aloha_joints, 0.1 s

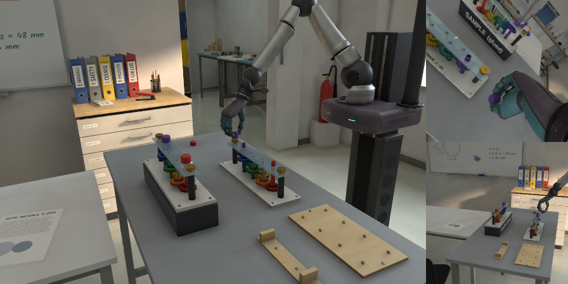R joints 61 40 35 110 15 11 -62, 495 -185 109, -5 -1 -100, 98 17 -5, 22, tips 15 30 124, 21 66 125, 4 67 125, -13 62 122, -28 64 109. Torso joints 754. Base. Camera 1120 941 532, -40 -85 -34, -90 43 -4
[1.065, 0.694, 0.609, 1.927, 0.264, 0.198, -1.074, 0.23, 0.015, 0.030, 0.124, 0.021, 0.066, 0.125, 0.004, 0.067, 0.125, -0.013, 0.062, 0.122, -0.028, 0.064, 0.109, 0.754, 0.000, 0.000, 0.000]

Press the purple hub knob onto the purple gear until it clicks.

[0.807, 0.553, 0.460, 1.925, 0.306, 0.284, -0.935, 0.07, 0.017, 0.050, 0.116, 0.020, 0.052, 0.121, 0.005, 0.060, 0.122, -0.013, 0.062, 0.122, -0.028, 0.064, 0.109, 0.754, 0.000, 0.000, 0.000]
